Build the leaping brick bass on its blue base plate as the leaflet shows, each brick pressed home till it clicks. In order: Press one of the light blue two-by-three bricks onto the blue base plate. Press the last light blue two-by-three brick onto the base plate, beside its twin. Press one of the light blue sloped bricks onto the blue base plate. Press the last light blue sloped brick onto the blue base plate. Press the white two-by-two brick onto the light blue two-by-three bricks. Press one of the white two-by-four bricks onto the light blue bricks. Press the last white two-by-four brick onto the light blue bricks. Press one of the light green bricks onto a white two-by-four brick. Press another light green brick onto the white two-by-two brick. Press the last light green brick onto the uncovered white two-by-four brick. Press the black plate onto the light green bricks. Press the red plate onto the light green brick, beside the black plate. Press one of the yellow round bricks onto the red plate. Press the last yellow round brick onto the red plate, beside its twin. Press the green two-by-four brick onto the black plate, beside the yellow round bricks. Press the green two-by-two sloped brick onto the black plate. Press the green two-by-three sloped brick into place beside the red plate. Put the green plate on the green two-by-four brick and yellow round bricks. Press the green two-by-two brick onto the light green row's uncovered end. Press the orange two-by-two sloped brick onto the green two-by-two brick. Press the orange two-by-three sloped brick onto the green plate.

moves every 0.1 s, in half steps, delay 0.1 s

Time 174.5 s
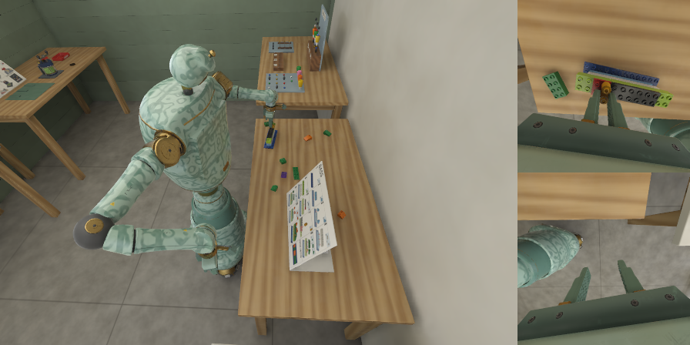C548 R447732340500600500517500401050e384642328 L507753580500600500479500402015e436687582

Le498510494
hold
hold
hold
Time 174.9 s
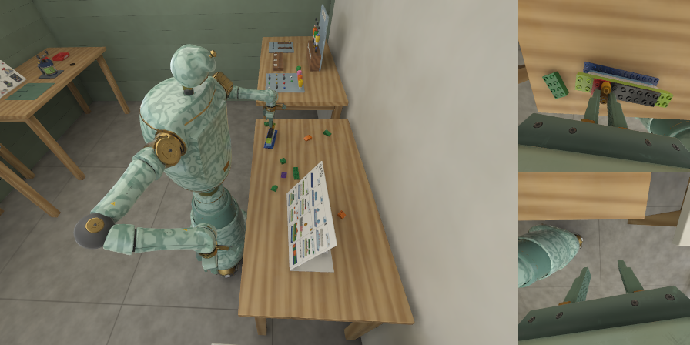C548 R447732340500600500517500401050e384642328 L507753580500600500479500402015e436688582

L499500499
L499494499
hold
L501496499
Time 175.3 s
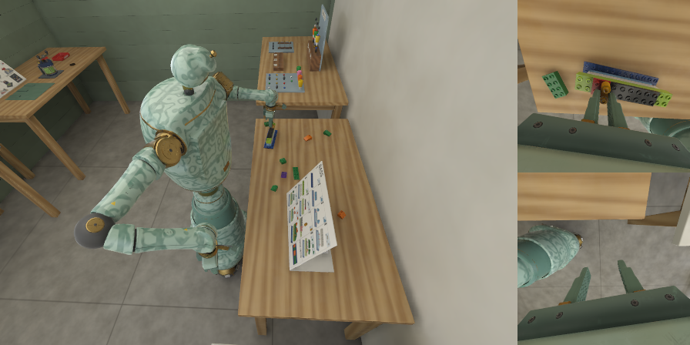C548 R447731340500600500517500401050e384642328 L507753580500600500479500402015e435688582

L501500499
L503504500
L500506500
L500506500
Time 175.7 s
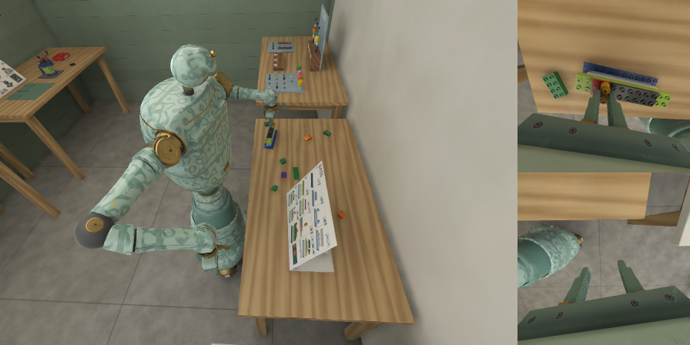C548 R447731340500600500517500401050e384642328 L507753579500600500479500402015e436687582

L500508500
L500512500
L500514500
L499514501
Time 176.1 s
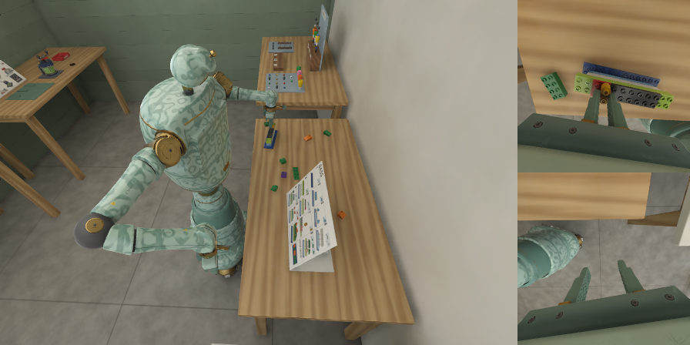C548 R447731340500600500517500401050e384642328 L507754579500600500479500402015e436688582

hold
hold
L499508501
L500502500
hold
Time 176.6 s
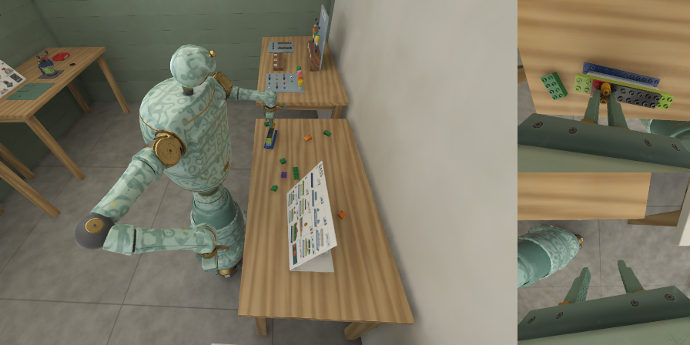C548 R447732340500600500517500401050e384642328 L507754579500600500479500402015e436688582

hold
hold
L500500500500500500514
hold
hold
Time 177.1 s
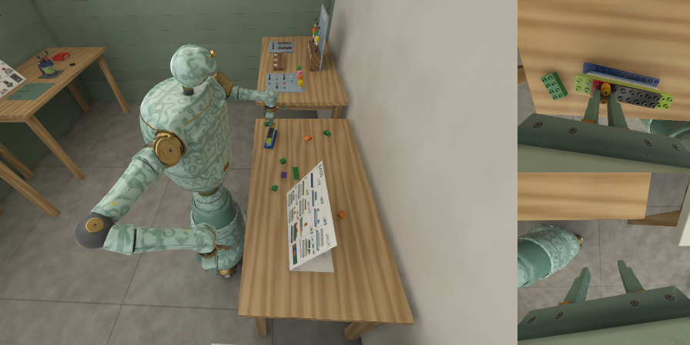C548 R447731340500600500517500401050e384642328 L507754579500600500479500402018e436688582

hold
L499498501500500500520
L499484501
L500464503500498500500
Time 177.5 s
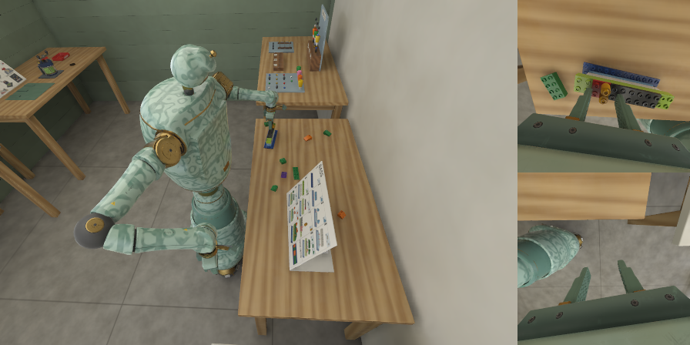C548 R447731340500600500517500401050e384642328 L507754579500600500479500402049e436688582

L500442521498488504500
L499430547497478511500
L498442576491464516500
L497466596487456522500
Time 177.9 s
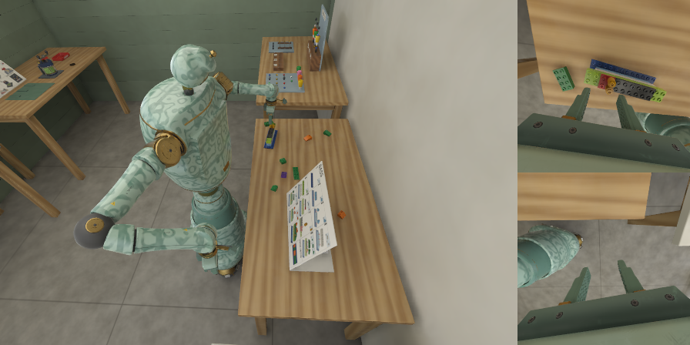C548 R447732340500600500517500401050e384642328 L507744584497600499487498401049e437681586

L494496602496452525500e556468517
L490518594506456524500
L487544570507466520500
L487560546508476515500
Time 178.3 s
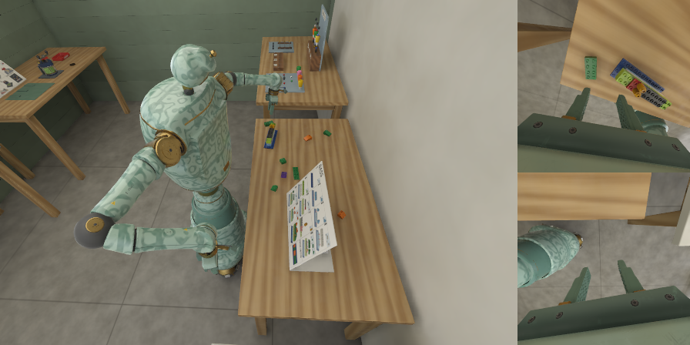C548 R447731340500600500517500401050e384642328 L506741602484598491516494402049e447674590

L493568525505484509500
L497566511503492503500
L498558504
L499548501
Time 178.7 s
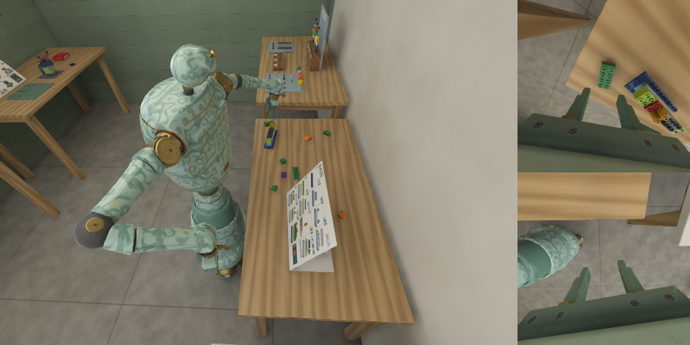C548 R447731340500600500517500401050e384642328 L504754610476597491533500405049e455677588

L499538501
L500530500500500500500
L500520500
L500512500
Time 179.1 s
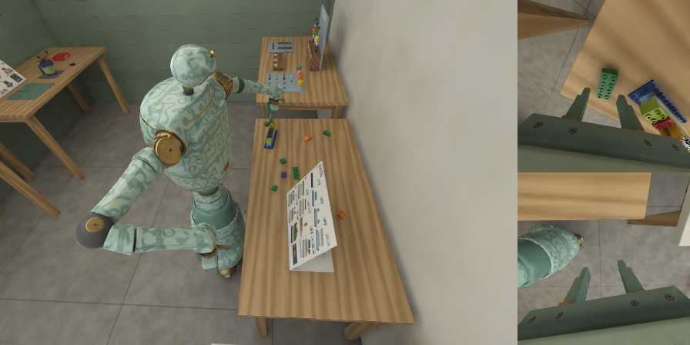C548 R447731340500600500517500401050e384642328 L504763610476597491533500405049e458682585

L499506501
hold
hold
hold
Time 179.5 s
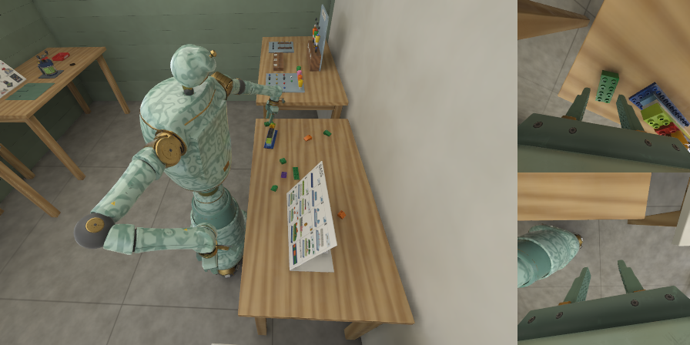C548 R447731340500600500517500401050e384642328 L504764610476597491532500405049e458683585

L502506496
L500514492
L499520493
L499522499
L499522501501498499500
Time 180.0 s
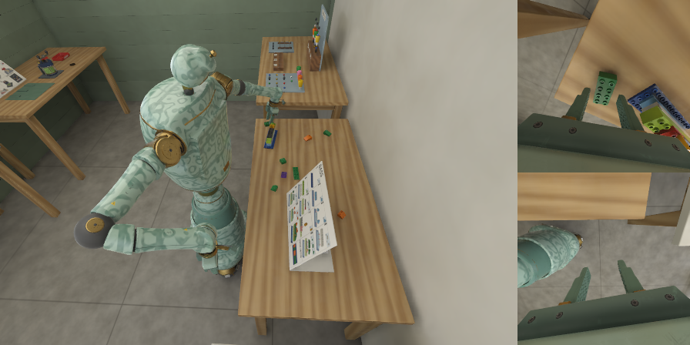C548 R447731340500600500517500401050e384642328 L504767609476597491532500405049e459684584

L500516500501498499460
L500508500500500500460
L500502500500500500460
hold
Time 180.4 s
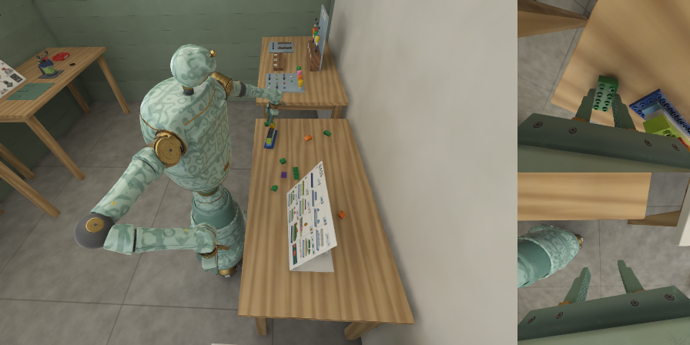C548 R447731340500600500517500401050e384642328 L504770609476597492533500406031e460686582

L500498500
L500484500
L500460500500502500500
L500424500500508500500
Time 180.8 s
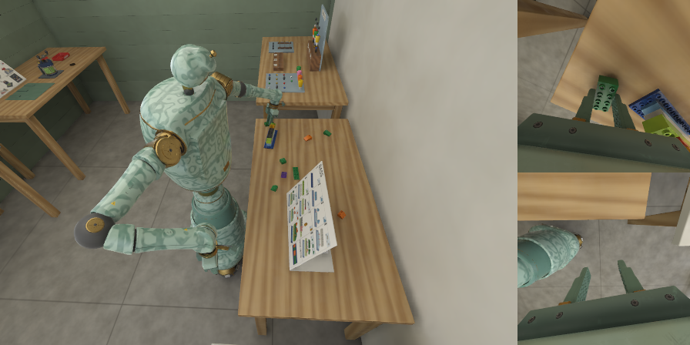C548 R447731340500600500517500401050e384642328 L504769609476597492533500406031e459685583

L499396499499516501500e465446533
L499394499499536501500
L497410497499558501500
L499434490499572501500
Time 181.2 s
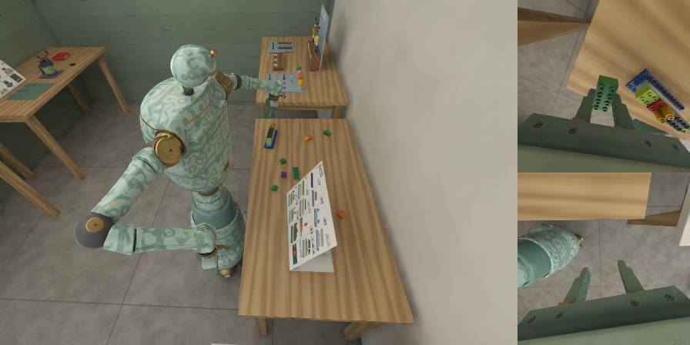C548 R447732340500600500517500401050e384642328 L504751610476597495521500402031e453676589

L500456482499576501500
L502470472500576500500
L504474462500576500500
L504476453500578500500
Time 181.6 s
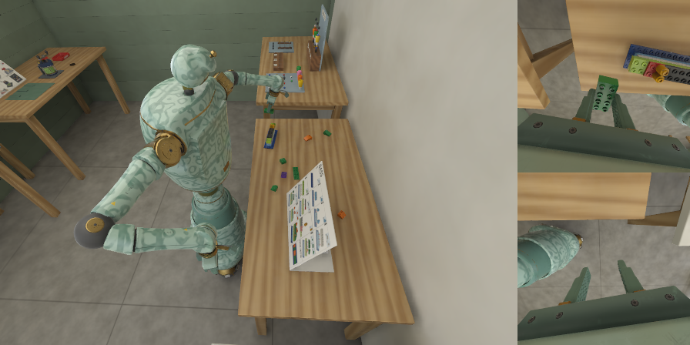C548 R447731340500600500517500401050e384642328 L504740606476597507469500405031e448672591

L504478448500578500500
L506482441500576500500
L507484435501576501500e483514493
L505486431501576501500e483514493
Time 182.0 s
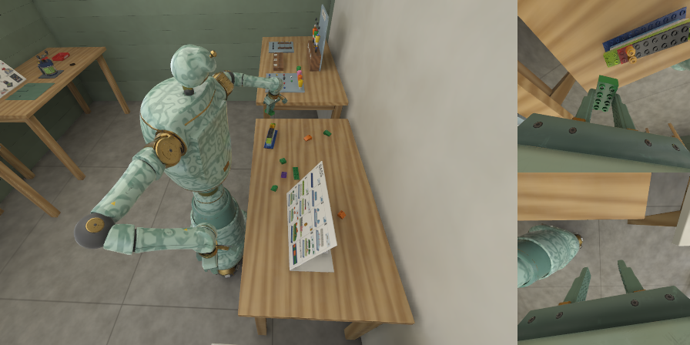C548 R447731340500600500517500401050e384642328 L505736596484597519423500436031e443673590

L504492427500576500500
L503502422500576500500
L502514421500572500500
L501536432500560500500
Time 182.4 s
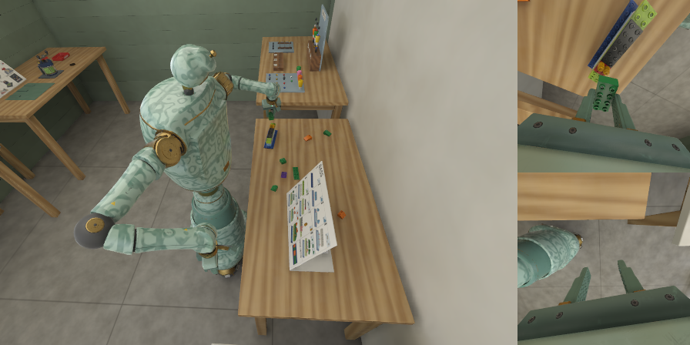C548 R447732340500600500517500401050e384642328 L507734581496597526401500486031e440676589

L500554446499546499500
L500554470499526499500
L499542490e492526485
L500524500
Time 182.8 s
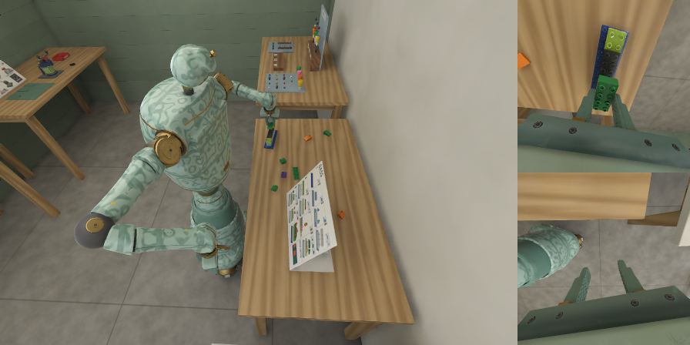C548 R447732340500600500517500401050e384642328 L507743569505597526402500520031e439681586

hold
hold
hold
L500508503500498500500
L501516504
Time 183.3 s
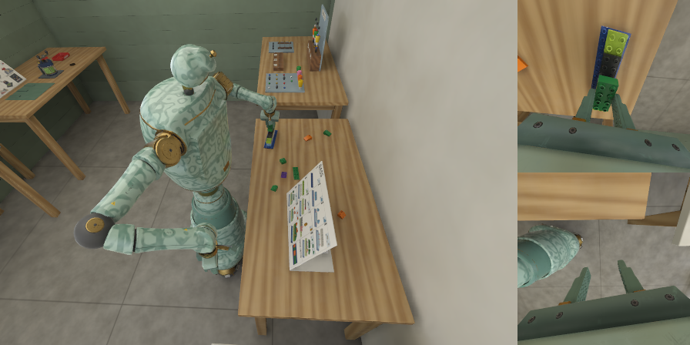C548 R447731340500600500517500401050e384642328 L507747569505597525402500521031e439683585

L501518504500498500500
L503516503
L501512501
L501508501
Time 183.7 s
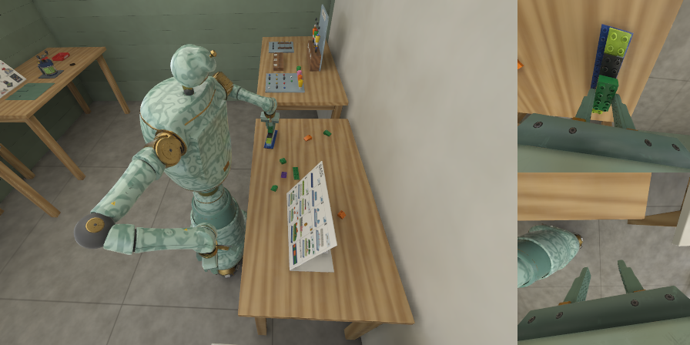C548 R447731340500600500517500401050e384642328 L507750570505597525402500519031e439684584

L501506501
L500508500
L500510500
L497516500
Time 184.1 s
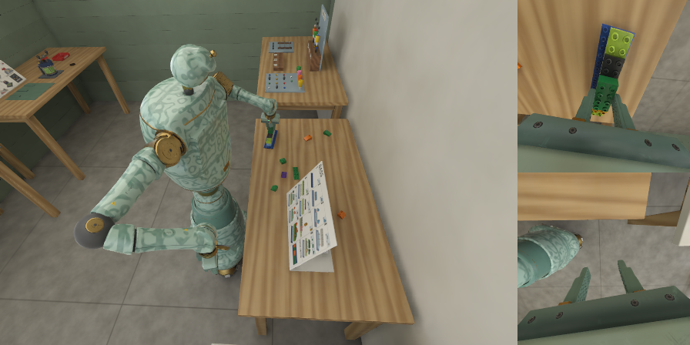C548 R447731340500600500517500401050e384642328 L507751570505597526402500519031e439685584

L497522500
L500522500
hold
hold
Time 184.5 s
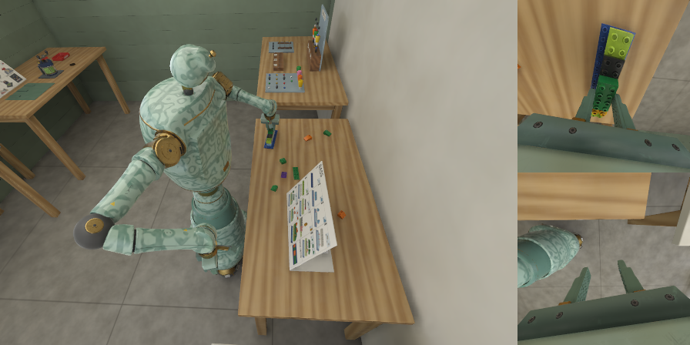C548 R447732340500600500517500401050e384642328 L507753570505596526402500520031e439685584

L499508501
L499502501
L500500500
hold
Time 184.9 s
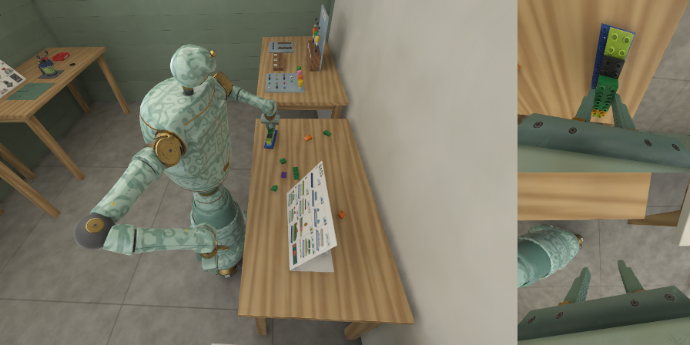C548 R447732340500600500517500401050e384642328 L507753570505596526402500520031e439685584

hold
hold
L499500499499500501514
hold
hold
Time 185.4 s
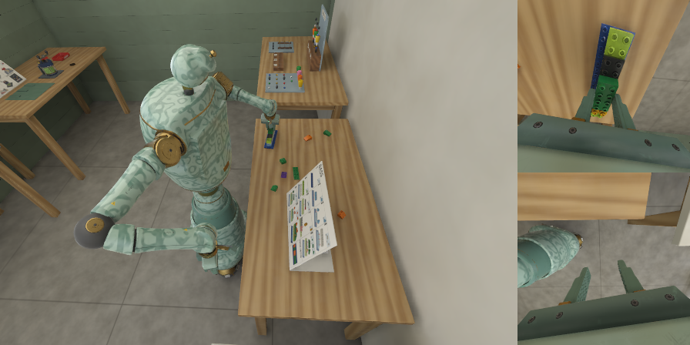C548 R447731340500600500517500401050e384642328 L507753570505596526402500519044e439685584

hold
L500490500499500499504
L500476500e496494504
L504462486499506501500e507490507
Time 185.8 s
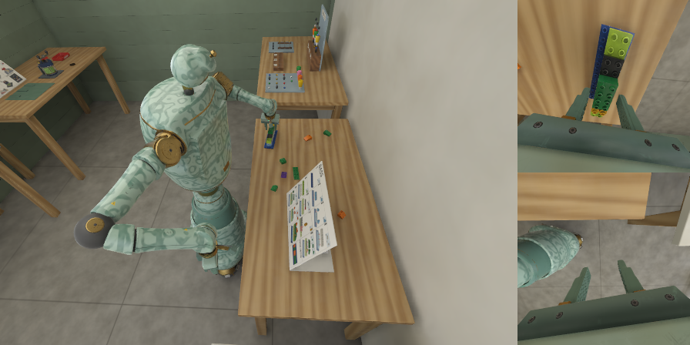C548 R447731340500600500517500401050e384642328 L507751570505597525402500519049e439685584

L515456460499516501500
L528464427496530501500
L534480397491544502500e569496503
L534494379490554504500e576512489
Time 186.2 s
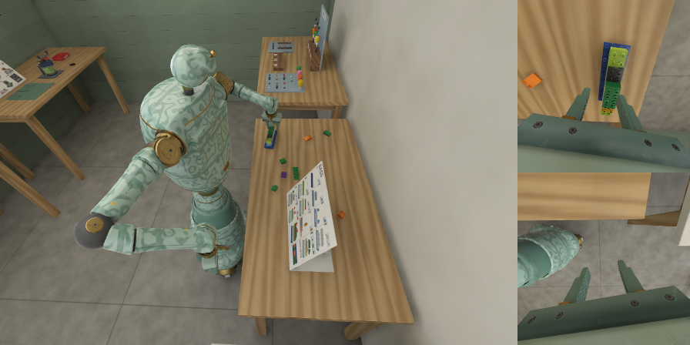C548 R447731340500600500517500401050e384642328 L511744559508597522406500534049e444682586

L527504371490556504500e572528476
L519508368489558502500e563544463
L512512366487560503500e551558449
L505512364487560503500e545564439
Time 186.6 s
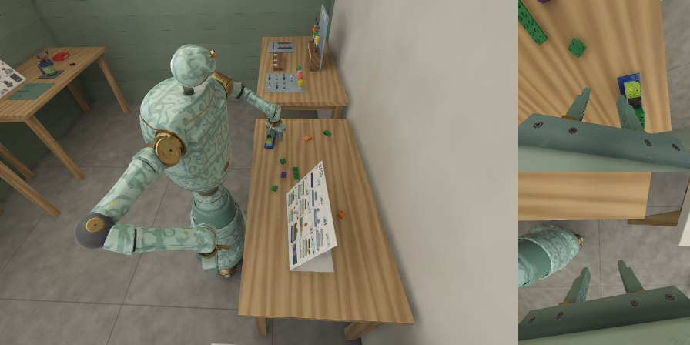C548 R447732340500600500517500401050e384642328 L516745533512599511427501568049e459687581

L498512365490560504500e542564430
L492514365491562505500e541562420
L488516366494564505500e540558413
L486520367497564505500e539552406
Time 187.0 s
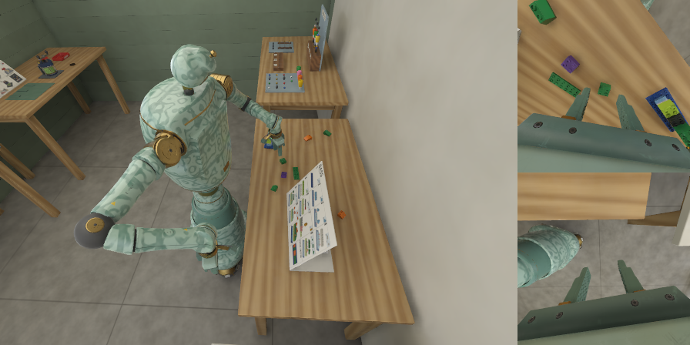C548 R447731340500600500517500401050e384642328 L516747505511599500463504593049e469700567

L485522372500566506500e540546400
L485528374502568506500e536538396
L483536379504570507500e533532393
L487542389504568507500e527522401
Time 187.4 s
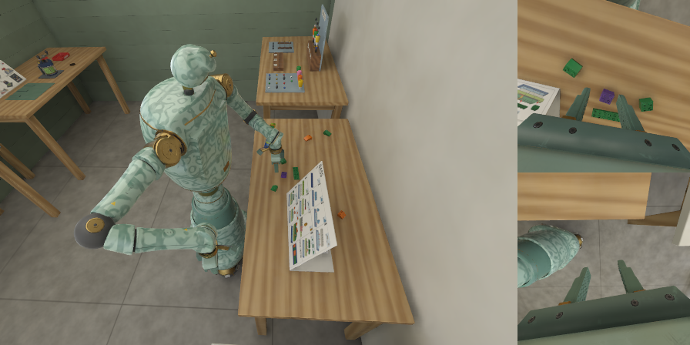C548 R447731340500600500517500401050e384642328 L513753479505600498510501599049e477710547

L490548407504560507500
L494546436502544506500
L496540469500524503500
L499526493
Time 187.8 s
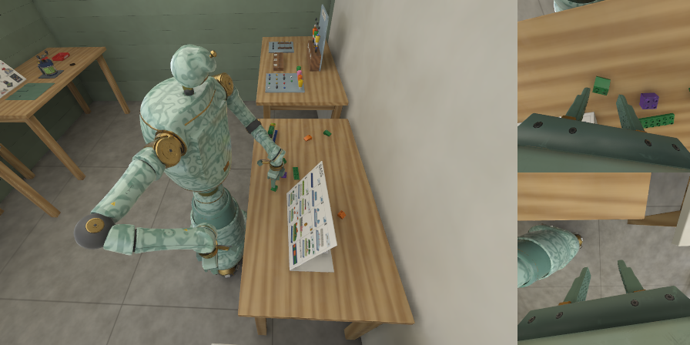C548 R447732340500600500517500401050e384642328 L511762462500600501547500588049e481713529

L500512500
hold
hold
hold
L496506501500498500500
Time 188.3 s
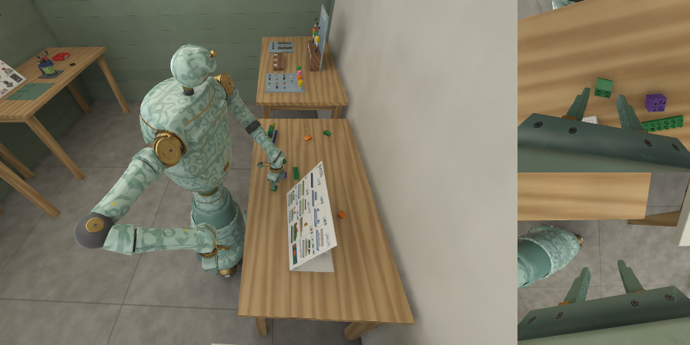C548 R447732340500600500517500401050e384642328 L511765461500600500548500588049e481713528

L491514502500496500500
L493522501500496500500
L497528500
L500524500
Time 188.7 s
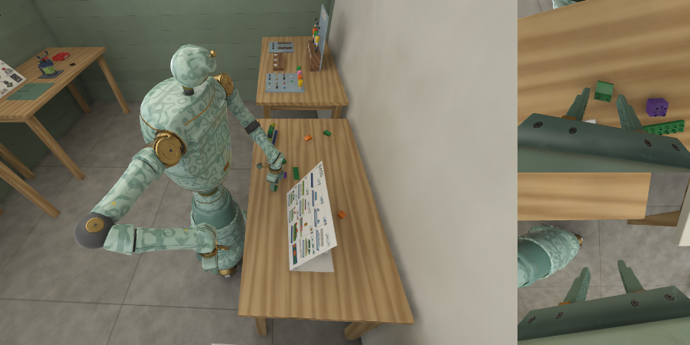C548 R447732340500600500517500401050e384642328 L510766461500600500547500588049e480714528

L500518500499500499460
L500508500499500499460
L499502501500498500460
L500500503500500500490
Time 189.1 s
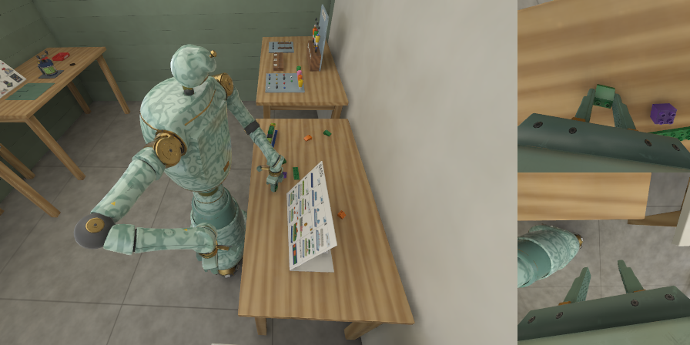C548 R447732340500600500517500401050e384642328 L510771461500600500546500589031e479714528

L501498501500500500490
L500486500500500500490
L500468503500498500500
L498446518500488500500
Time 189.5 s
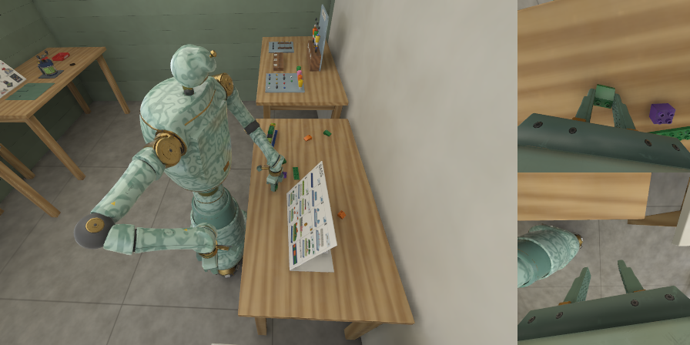C548 R447732340500600500517500401050e384642328 L510770461500600500546500589031e479714528

L495434542500474500500e494496535
L491440580501452501500e481492565
L489452614501434501500e472484595
L492464633501424501500e467472613
